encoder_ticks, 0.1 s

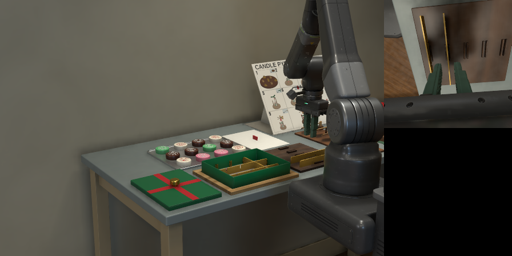R joints 14 41 98 0 41 68, 473 -174 106, 0 0 -100, 99 12 0, 20. Torso joints 536. Base. Camera -1036 982 685, 87 -41 -29, -43 -90 -1
2213,2512,3164,2050,2515,2825,20,536,0,0,2048

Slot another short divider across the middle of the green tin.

2214,2535,3166,2050,2491,2823,20,536,0,0,2048
